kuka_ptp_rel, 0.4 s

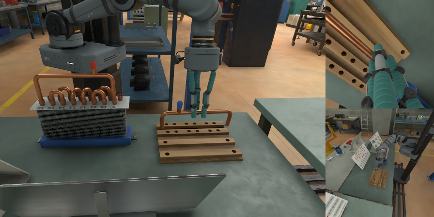R joints -49 -43 61 45 -34 82 -48, 195 651 144, 17 10 -98, 85 48 20, 20. Torso joints 754. Base. Camera 773 774 483, -80 -34 -49, -41 91 3

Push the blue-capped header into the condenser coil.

PTP_REL {A1 5.09, A2 -6.54, A3 -13.84, A4 8.88, A5 -3.89, A6 5.59, A7 -1.30}
GRIP(12.4)
